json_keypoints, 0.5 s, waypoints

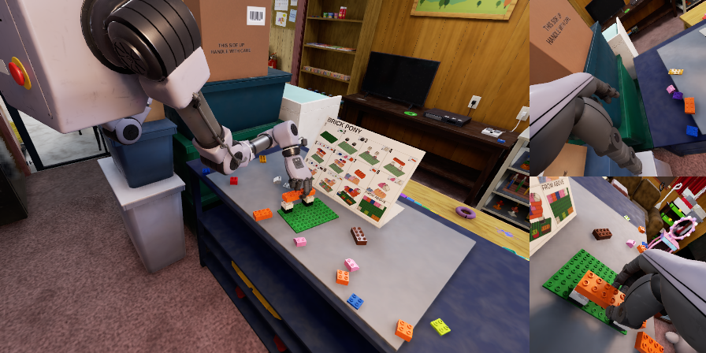R 502 -295 91, 0 0 -100, -46 -89 0, 25, tips 15 27 124, 22 67 125, 5 67 125, -12 43 56, -28 40 51. L 470 275 352, 0 0 -100, -100 0 0, 96, tips 15 12 123, 26 -105 124, 5 -106 125, -16 -106 122, -40 -102 103. Base. Camera -233 -596 642, 72 45 -53, 56 -83 5
{"right": {"points": [502.4, -295.1, 210.5, 512.7, -275.0, 90.5, 492.1, -315.3, 90.5], "thumb": [14.6, 27.1, 124.0], "index": [22.3, 67.3, 125.2], "middle": [5.0, 67.3, 125.1], "ring": [-11.8, 43.5, 55.6], "little": [-27.8, 40.2, 51.2]}, "left": {"points": [469.9, 274.9, 472.4, 411.9, 274.9, 352.4, 527.9, 274.9, 352.4], "thumb": [15.0, 12.0, 123.1], "index": [25.9, -105.4, 124.4], "middle": [5.0, -106.2, 125.3], "ring": [-16.1, -106.3, 121.7], "little": [-39.7, -102.0, 103.2]}, "base": [0.0, 0.0, 0.000]}

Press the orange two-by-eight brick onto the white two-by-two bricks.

{"right": {"points": [504.7, -294.6, 200.6, 510.7, -281.7, 80.5, 496.9, -308.8, 80.7], "thumb": [18.9, 61.9, 110.0], "index": [20.3, 48.6, 119.2], "middle": [5.0, 49.6, 118.0], "ring": [-11.6, 43.6, 55.5], "little": [-27.6, 40.3, 51.2]}, "left": {"points": [469.7, 274.9, 472.3, 411.8, 274.9, 352.3, 527.8, 274.9, 352.4]}}
